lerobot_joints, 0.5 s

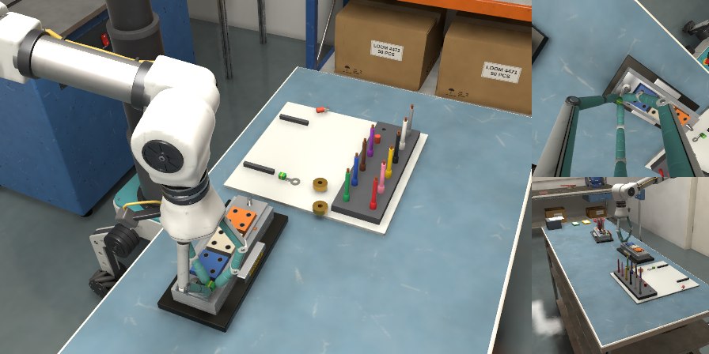R joints 42 63 -58 82 75 -75 -82, 522 -524 72, -1 6 -100, -12 99 6, 11, tips 0 -12 199, 9 6 199, -11 7 199. Torso joints 511. Base. Camera 868 -935 754, -37 64 -67, 89 46 -5
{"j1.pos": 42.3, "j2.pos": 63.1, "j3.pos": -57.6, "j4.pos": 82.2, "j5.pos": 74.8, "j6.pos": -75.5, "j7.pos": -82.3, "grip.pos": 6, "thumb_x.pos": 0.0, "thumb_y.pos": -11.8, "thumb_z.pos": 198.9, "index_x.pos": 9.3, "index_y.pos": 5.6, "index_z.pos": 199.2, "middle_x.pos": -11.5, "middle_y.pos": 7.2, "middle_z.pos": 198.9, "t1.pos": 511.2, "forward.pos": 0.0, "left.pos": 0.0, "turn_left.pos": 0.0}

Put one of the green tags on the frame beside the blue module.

{"j1.pos": 41.8, "j2.pos": 62.3, "j3.pos": -57.8, "j4.pos": 81.0, "j5.pos": 74.3, "j6.pos": -74.7, "j7.pos": -82.6, "grip.pos": 0, "thumb_x.pos": 0.0, "thumb_y.pos": -3.4, "thumb_z.pos": 196.1, "index_x.pos": 0.1, "index_y.pos": -1.1, "index_z.pos": 195.2, "middle_x.pos": -1.4, "middle_y.pos": 0.8, "middle_z.pos": 194.9, "t1.pos": 511.2, "forward.pos": 0.0, "left.pos": 0.0, "turn_left.pos": 0.0}
